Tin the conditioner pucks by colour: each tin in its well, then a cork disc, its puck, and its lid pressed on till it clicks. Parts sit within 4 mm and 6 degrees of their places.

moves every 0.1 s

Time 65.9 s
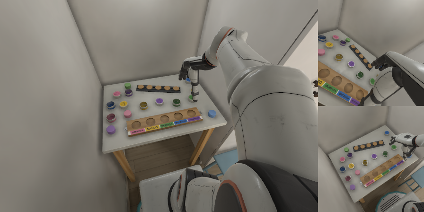C547 R537606382501600501476500597136t521485675i530648677m506649678r482650673l460647646e524534251

hold
hold
Ri501500500m501500500r500485502l500497502
Ri503500500m502500500r501441491l502469509
Ri503500500m503500500r502416458l509424494
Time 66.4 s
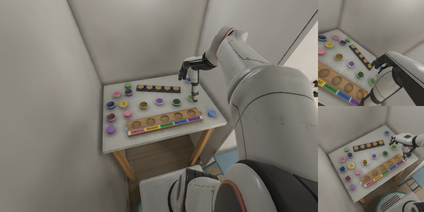C547 R537606382501600501476500597136t521485675i532648677m507649678r483607670l462626654e524534251

Rr503430425l510414454
Rr502470440l506446436
Rr501494471l501487452
Ri501500500r501500495l499502479
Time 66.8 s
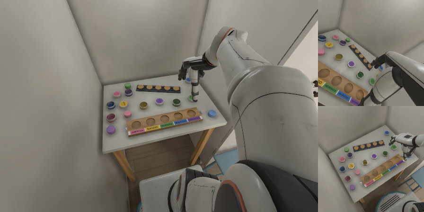C547 R537606382501600501476500597136t521484675i533648677m509649678r485557601l469555591e524534251

Ri501498501r501500493l501501491
R500501502t500506501i500491501m500494500l501500495
R499504506t500511502i500486501m500488500
R498510514t500512501i500488500m500488500
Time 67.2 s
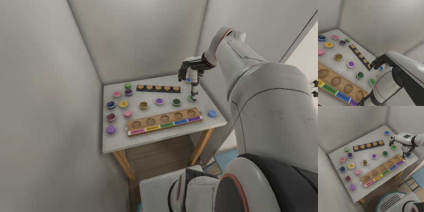C547 R536608384501600501476500597124t521493677i533636678m509640678r486557594l470555585e525533253

R497515521t500513500i500490499m500488500
R496520528t500510500i500489500m500488500
R495524533t500511500i500488500m500488500
R495526537t500512500i500487500m500488500
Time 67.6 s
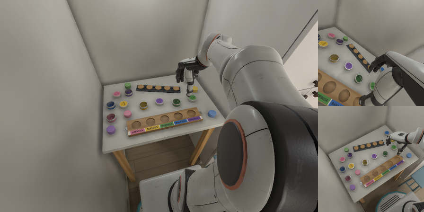C547 R535617397501600499475501597095t522507677i533622678m509625678r486557594l470555584e528531265

R494526537t500510500i500488500m500488500
R495523533501500501500t500510500i500490500m500488500
R495520529t500510500i500495500m500490500
R497515522t500509500i500497500m500495500
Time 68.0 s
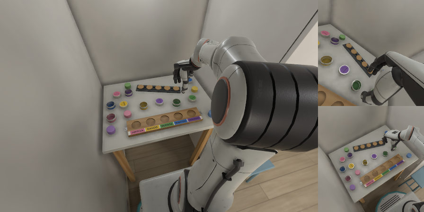C547 R533626410500600499475501597072t521518677i533611678m509612678r486557594l470555584e531531282

R498510514t500502500i500497500r500500499
R499504507t501512498i500491499m500492498r500500496l501501497
Rt500500499i500499500m500499500r499500500l501500500
Rt500511498i500496499m500495499r500500498l500500499
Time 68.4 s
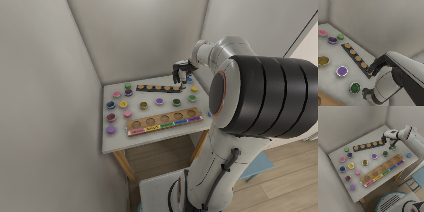C547 R532629414500600500475500597058t522527676i533606678m509607677r486557593l470556583e532532287

Rt499496501i500505501m500504501r500500502l500500502
Rl500500501
hold
Ri500501500
Rt500499500
R501499499
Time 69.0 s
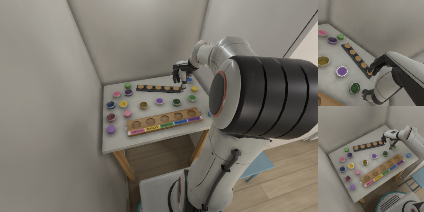C547 R532629414500600500475500597064t521524677i533609678m509610678r486557594l470556584e532532286

hold
R500499499
hold
R500500499
R500505499e500505500
R500513499e500514500
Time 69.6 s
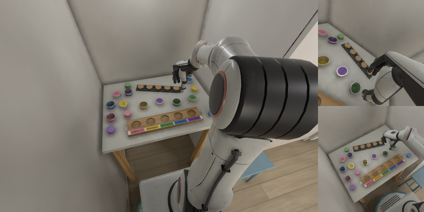C547 R532629414500600500475500597064t521524677i533609678m509610678r486557594l470556584e532531286

R500520499e500520500
R501524500e500521501
R501523500e500521501
R500522499e500521500
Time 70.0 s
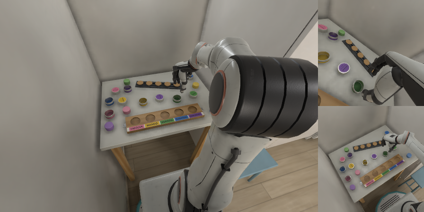C547 R532630414500600500475500597064t521524677i533609678m509610678r486557594l470556584e532531287

R500518499e500520499
R500512499e500520498
hold
R500500499
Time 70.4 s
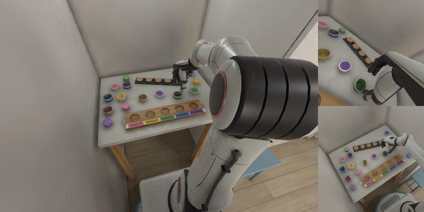C547 R532628414500600500475500597064t521524677i533609678m509610678r486557594l470556584e532532286

hold
R500501499
hold
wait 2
R500501500
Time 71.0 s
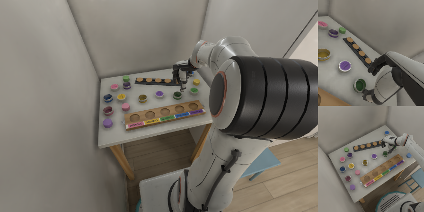C547 R532629414500600500475500597064t521524677i533609678m509610678r486557594l470556584e532532286

R500507500
R500515499
R500524499
R500526499
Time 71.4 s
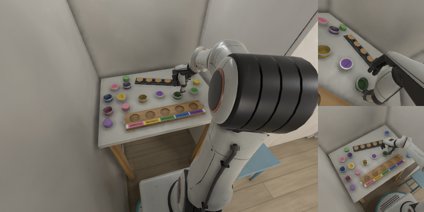C547 R532637414500600500475500597064t521524677i533609678m509610678r486557594l470556584e532532289

R500521499
R500512499
R500505499
hold
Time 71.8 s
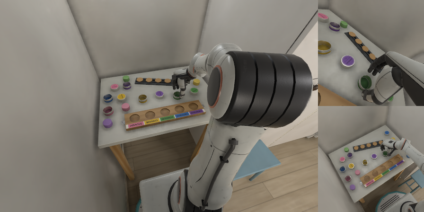C547 R532642414500600500475500597064t521524677i533609678m509610678r486557594l470556584e532533291

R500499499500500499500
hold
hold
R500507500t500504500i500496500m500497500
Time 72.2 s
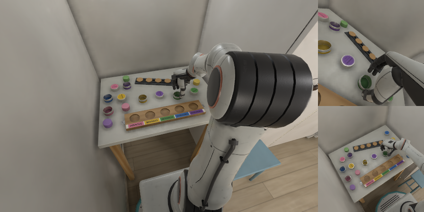C547 R532642414501600500475500597064t521524677i533609678m509610678r486557594l470556584e532533291

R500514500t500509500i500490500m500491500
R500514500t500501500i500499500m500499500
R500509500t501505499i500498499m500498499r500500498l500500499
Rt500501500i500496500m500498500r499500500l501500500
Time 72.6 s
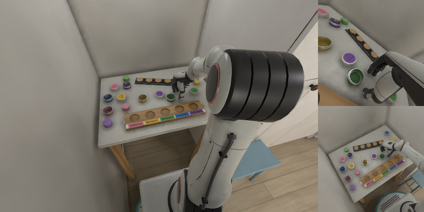C547 R532647414501600500475501597053t521530676i534604678m509605677r486557593l470556584e533533294

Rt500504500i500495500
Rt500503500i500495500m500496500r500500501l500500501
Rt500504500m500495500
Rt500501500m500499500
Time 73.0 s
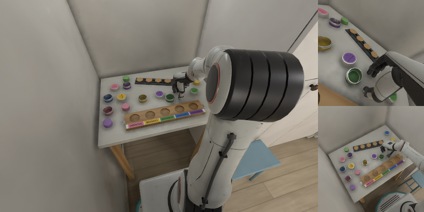C547 R532647414501600500475500597043t521534676i534598678m509599678r486557594l469555585e533533294

Rt500505499i500497499m500498499r500501497l501500498
R500497499t500494500i500506500m500506500r499500500l501500500
R499490498t500489500i500512500m500510500r500500501
R496485497500501500500
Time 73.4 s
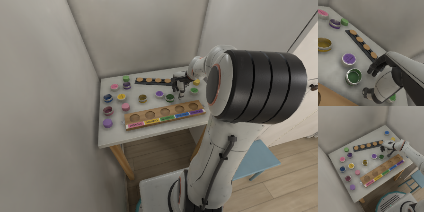C547 R532645414501600500476500597058t521528676i534606678m509607678r486557594l470555585e532533293

R489485494500503500500
R481489490500504500500
R476494487500504500500
R477498487500504500500
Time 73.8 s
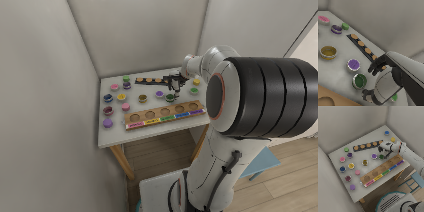C547 R523641410500600500481500598064t521524676i534609678m509609678r486557594l470555585e531532286

R483501490500503500500
R490501495500502501500
R496501498
hold
hold
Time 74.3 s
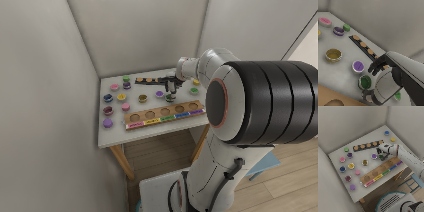C547 R519642408500600500484500599064t521524676i534609678m509609678r486557594l470555585e530531284

R500507499t500503500i500499500m500499500
R500514499t500508500i500493500m500493500
R500515499t500511500i500489500m500489500
R500509500t500501500i500500501m501500500r500500499
